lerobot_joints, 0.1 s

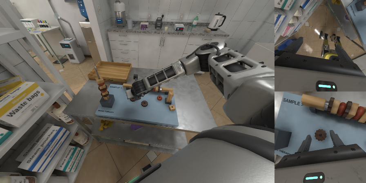R joints 84 42 -118 107 -142 59 94, 492 -193 72, 52 -5 -85, -10 -100 0, 63. L joints -5 125 35 120 133 -93 44, 299 271 421, 0 0 -100, 0 -100 0, 110. Torso joints 452. Head -26 47. Camera 112 -35 545, 62 -30 -73, -44 -90 0
{"right_j1.pos": 83.9, "right_j2.pos": 42.4, "right_j3.pos": -117.7, "right_j4.pos": 107.4, "right_j5.pos": -142.1, "right_j6.pos": 58.8, "right_j7.pos": 94.3, "right_grip.pos": 57, "left_j1.pos": -5.2, "left_j2.pos": 124.7, "left_j3.pos": 34.6, "left_j4.pos": 120.4, "left_j5.pos": 133.4, "left_j6.pos": -92.8, "left_j7.pos": 44.1, "left_grip.pos": 100, "t1.pos": 451.9, "pan.pos": -26.1, "tilt.pos": 46.5}

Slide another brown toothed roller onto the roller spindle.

{"right_j1.pos": 82.2, "right_j2.pos": 41.2, "right_j3.pos": -117.6, "right_j4.pos": 104.7, "right_j5.pos": -142.9, "right_j6.pos": 57.2, "right_j7.pos": 93.9, "right_grip.pos": 57, "left_j1.pos": -5.2, "left_j2.pos": 124.7, "left_j3.pos": 34.6, "left_j4.pos": 120.4, "left_j5.pos": 133.4, "left_j6.pos": -92.8, "left_j7.pos": 44.1, "left_grip.pos": 100, "t1.pos": 451.9, "pan.pos": -26.1, "tilt.pos": 46.5}
